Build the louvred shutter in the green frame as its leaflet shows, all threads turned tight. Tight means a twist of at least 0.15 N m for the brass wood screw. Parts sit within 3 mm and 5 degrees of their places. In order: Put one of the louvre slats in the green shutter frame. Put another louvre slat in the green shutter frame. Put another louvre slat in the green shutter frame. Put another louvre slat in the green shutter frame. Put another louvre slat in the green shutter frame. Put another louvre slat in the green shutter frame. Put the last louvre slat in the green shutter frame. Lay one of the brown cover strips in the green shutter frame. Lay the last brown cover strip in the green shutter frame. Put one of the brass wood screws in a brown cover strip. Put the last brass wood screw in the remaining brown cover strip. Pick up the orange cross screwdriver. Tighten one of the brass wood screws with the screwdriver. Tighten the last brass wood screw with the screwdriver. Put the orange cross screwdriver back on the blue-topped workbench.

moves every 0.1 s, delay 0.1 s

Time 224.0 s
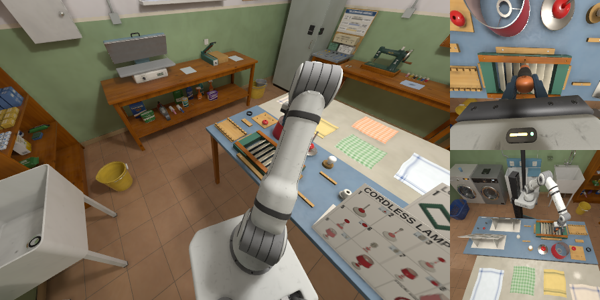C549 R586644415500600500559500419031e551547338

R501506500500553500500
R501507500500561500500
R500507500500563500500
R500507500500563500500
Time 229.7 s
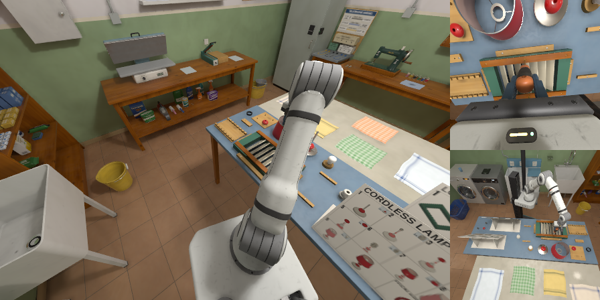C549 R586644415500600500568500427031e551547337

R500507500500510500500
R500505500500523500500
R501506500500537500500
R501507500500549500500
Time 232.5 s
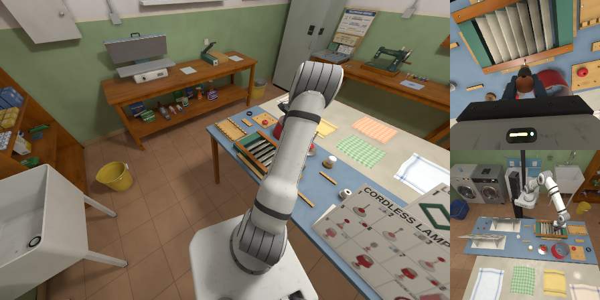C548 R586645415499600501468499595031e551547338

R500507500500528499500
R500507500500528499500
R501507500500529500500
R501507501499529500500
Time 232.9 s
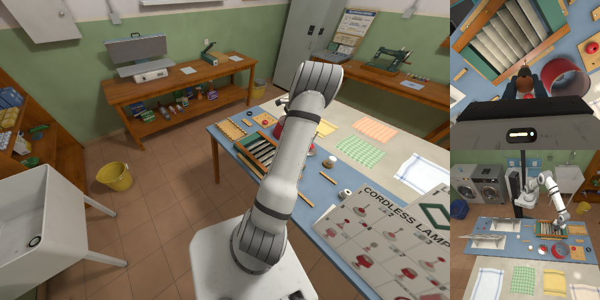C548 R586645415500600501506499600031e551547338

R501507501499529500500
R500507500500529500500
R500507499500529500500
R500507500500529500500
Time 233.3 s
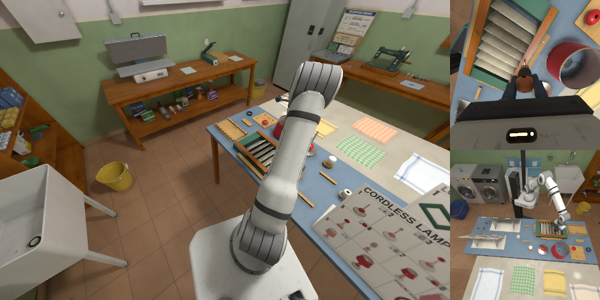C548 R586645415500600501543500590031e551547338

R500507501499528500500
R500507500500522500500
R500500501500498500500
hold
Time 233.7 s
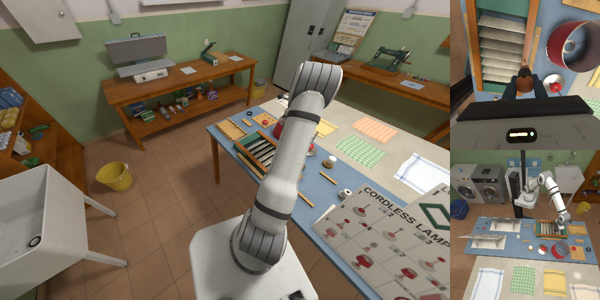C549 R586645415500600501567499574031e551547338

hold
hold
hold
R500499500
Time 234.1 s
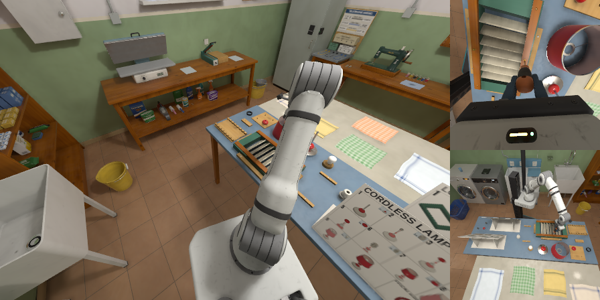C549 R586645415500600500561500579031e551547337

R500497500
R500495499
R500494499
R500496500500499500500
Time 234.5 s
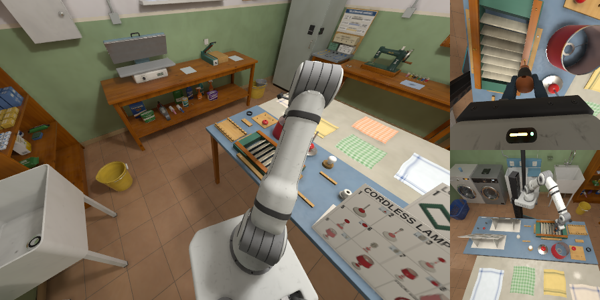C549 R586644415500600500561500579031e550547337

hold
R500500500
hold
hold
R500488499
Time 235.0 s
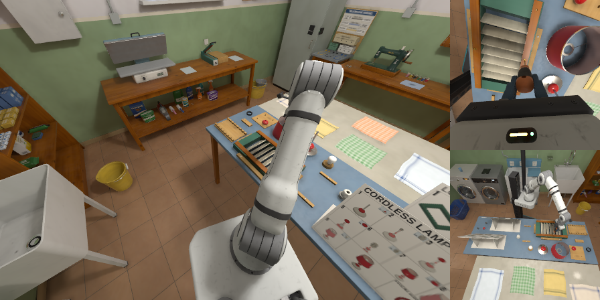C549 R586643415500600500560500580031e550547337

R499477499500495500500
R493473495500478500500
R487479490500459500500
R483488488500446500500
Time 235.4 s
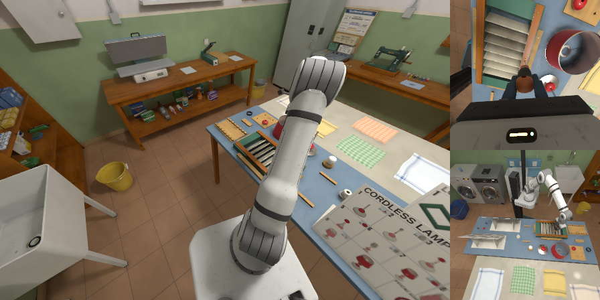C549 R584636414500600500544500590031e548543333

R482494487500442500500
R482497487499440500500
R482498487499440500500
R482498487500440500500
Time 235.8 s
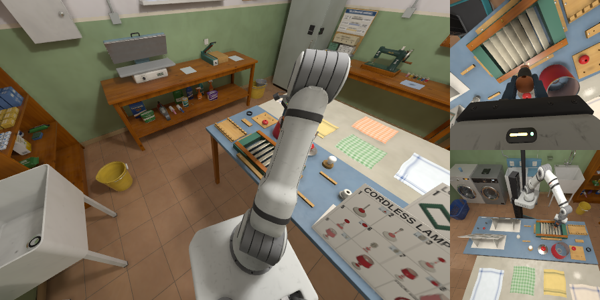C549 R577633409500600500464500593031e544538328

R482498487500441500500
R481497486500441500500
R482497487500440500500
R482498487500440500500
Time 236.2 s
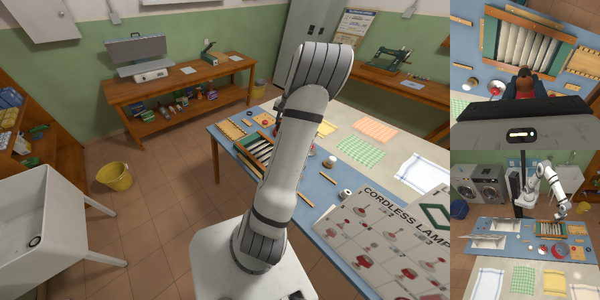C549 R569632403500600501407500537031e540534323

R482498487499440500500
R482497487499441500500
R482497487500441500500
R482498487500441500500
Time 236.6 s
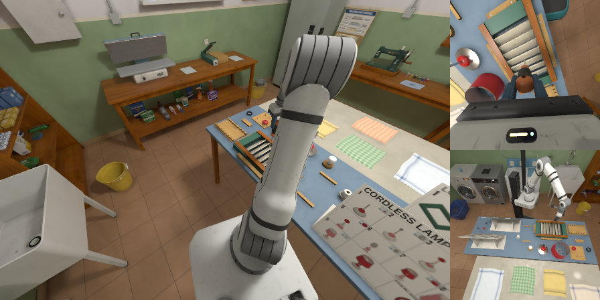C549 R562631398500600500410500456031e536530318

R482498486500440500500
R482498487500440500500
R481497487500440500500
R481497487500441500500
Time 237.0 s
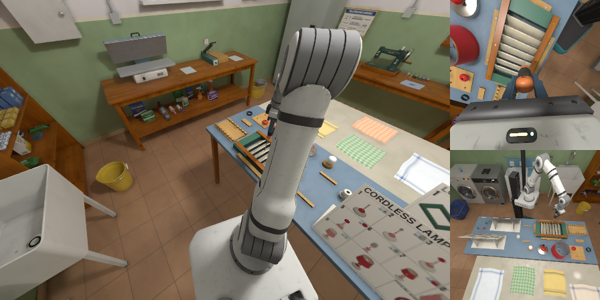C549 R555631393500600500473500404031e532528313

R482498487500441500500
R483500488500443500500
R485503489500449500500
R489509492500463500500
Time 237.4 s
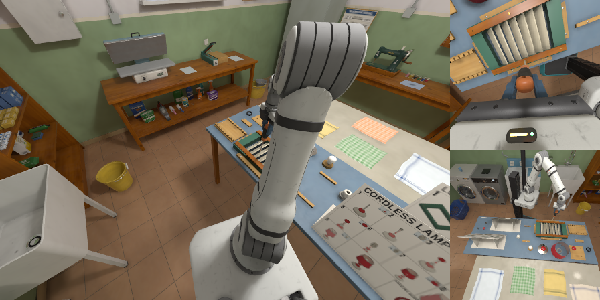C549 R547630388500600500551500414031e529525308

R494513495500478500500
R498510498500490500500
R499505499
R499501499500499500500
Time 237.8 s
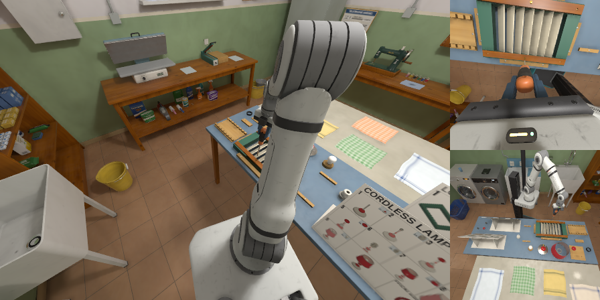C549 R545634386500600500573500432031e529526308

hold
hold
R500508500
R500516500
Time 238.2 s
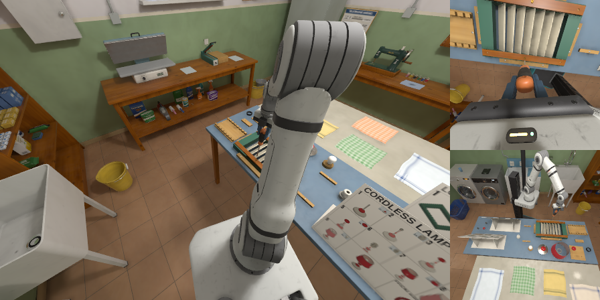C549 R545635386500600500574500432031e529526309

R500517500
R500510500
R500504500
hold
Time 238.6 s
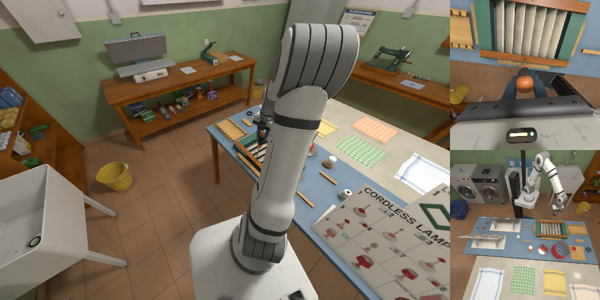C549 R545640386500600500574500432031e530527312

hold
hold
hold
R501501499
R501502500
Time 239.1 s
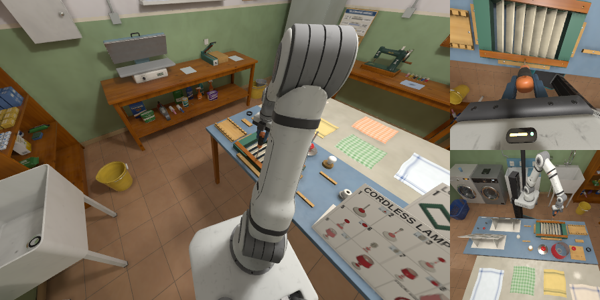C549 R545641386500600500574500432031e530527312

R500504500
R500505500500503500500
R500507499500521500500
R501506500500542500500
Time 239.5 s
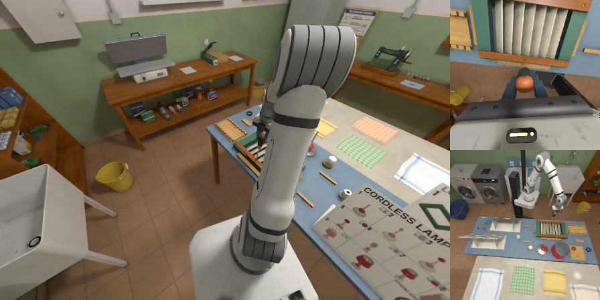C549 R545643386500600500566500425031e530527313

R500505500500554500500
R500504500500556500500
R500504499500556500500
R500504499500557500500
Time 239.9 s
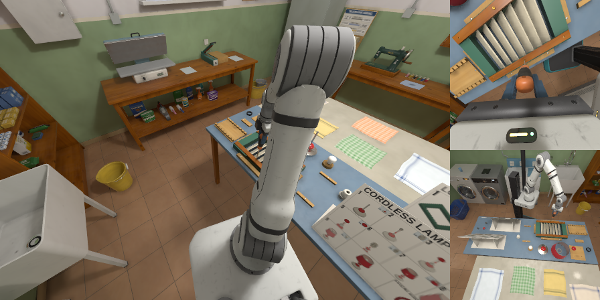C549 R545643386500600500497500400031e530527313

R500504500500558501500
R500504500500558500500
R500504500500558500500
R500504500500558500500
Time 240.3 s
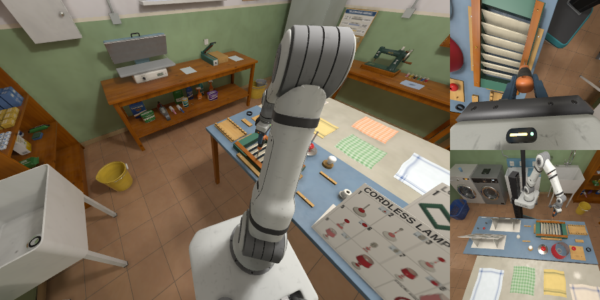C549 R545643386500600500427500431031e530527313

R501504500500558500500
R501504500500558500500
R500504500500558500500
R500504500500557499500
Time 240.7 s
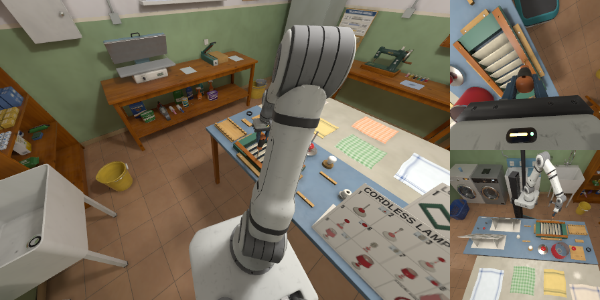C549 R545643386499600500400499503031e530527313

R500504500499557499500
R501504499499554500500
R501504499500536500500
R501504499500516499500
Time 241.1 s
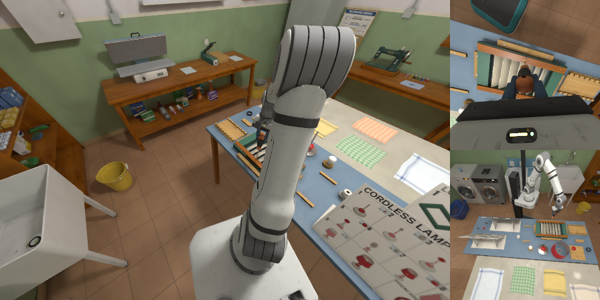C549 R545643386499600501424499565031e530527313

R500504499499504499500
hold
hold
R501502499499496499500
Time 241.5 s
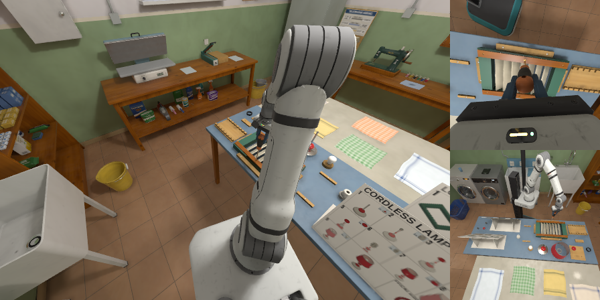C549 R545643386499600501425499567031e530527313

R501500499499492499500
R501498499499493499500
R501495499499493500500
R501495499499476499500
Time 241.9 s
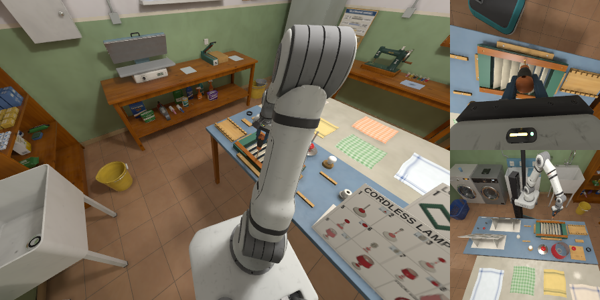C549 R545642386499600500420499559031e530527312

R501497500500456499500
R500500501500445500500
R501500500500443500500
R501499500500442500500
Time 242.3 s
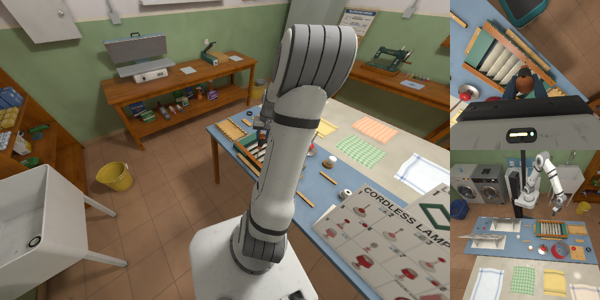C549 R545642386500600500400500495031e530527312

R500499500500442500500
R500499500500442500500
R500500500500442500500
R500500500500442500500
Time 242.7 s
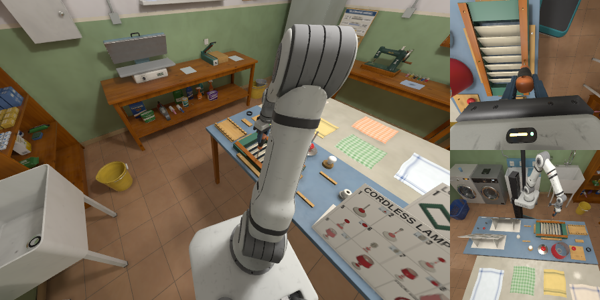C549 R545642386500600500435500424031e530527312

R500500501500442500500
R500500501500442500500
R500500500500442500500
R500499500500442500500
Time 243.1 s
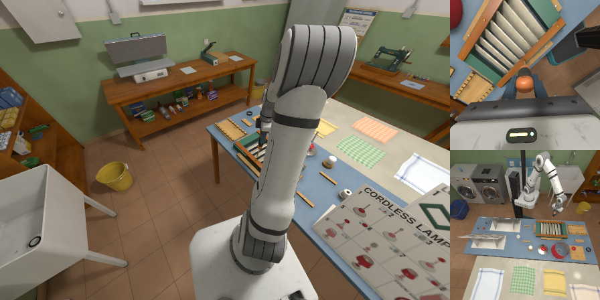C549 R545642386500600500510500401031e530527313

R500499500500442500500
R500499501500442500500
R500501500500446500500
R500503500500467500500
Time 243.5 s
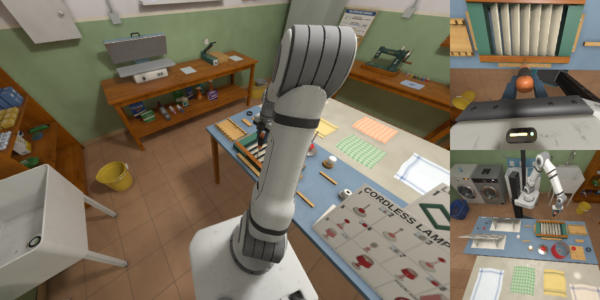C549 R545642386500600500578500438031e530527313

R500506499500490500500
R500506500500510500500
R500506499500524500500
R500506499499540500500
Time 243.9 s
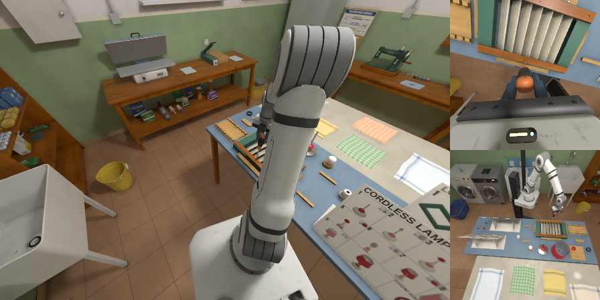C549 R545643387500600501575500434031e530528314

R500506500499553501500
R500506500499561501500
R500506499500563500500
R500506499500563500500
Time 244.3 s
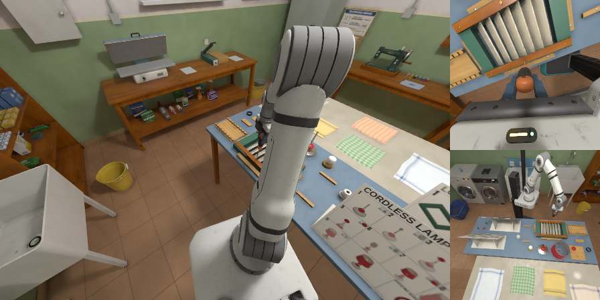C549 R545643386500600500509500400031e530528314

R500506499500563500500
R500506500500564500500
R500506500500564500500
R500506500500563500500
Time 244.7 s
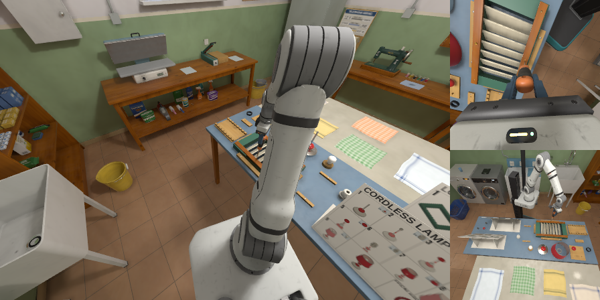C548 R545643386500600500431500428031e530528314

R500506500500563500500
R500506500500564500500
R500506500500564500500
R501506500500563500500
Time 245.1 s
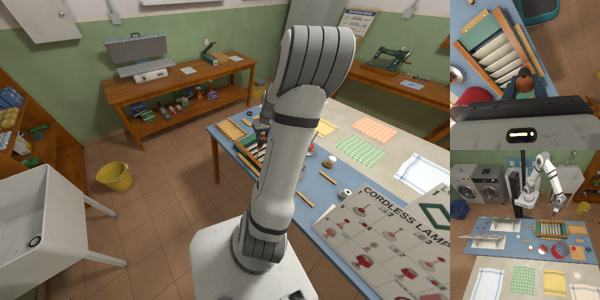C549 R545643386500600500400500504031e530528314

R501506500500563500500
R500506500499564500500
R500506500499564499500
R500506500499563499500
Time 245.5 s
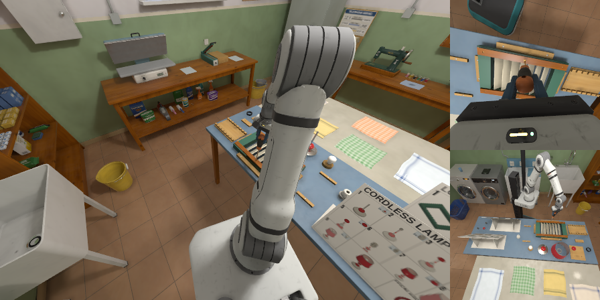C549 R545643386499600500438499578031e530528314

R501506499499563500500
R501506499499563500500
R500506499499564500500
R500506499499564499500
